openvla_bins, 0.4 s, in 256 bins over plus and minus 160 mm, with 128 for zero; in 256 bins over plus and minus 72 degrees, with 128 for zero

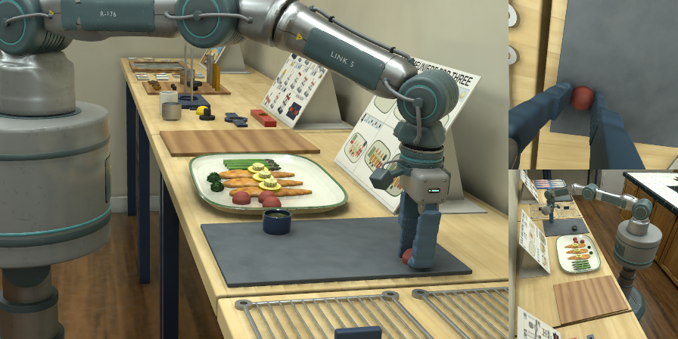R 245 128 1194, -4 94 33, -16 -33 93, 34. Base. Camera 430, 3 -97 -25

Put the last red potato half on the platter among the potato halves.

128 114 124 128 128 128 78 128 128 128
